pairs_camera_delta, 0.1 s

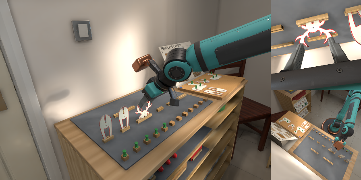R 46 50 650, -39 57 72, -73 29 -62, 54. Base. Camera 377, -6 -93 -35

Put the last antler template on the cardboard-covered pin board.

position x=+1 y=+0 z=+1 rotation rx=-0.1 ry=+0.1 rz=+0.1 | base forward=+0 left=+0 turn_left=+0.0
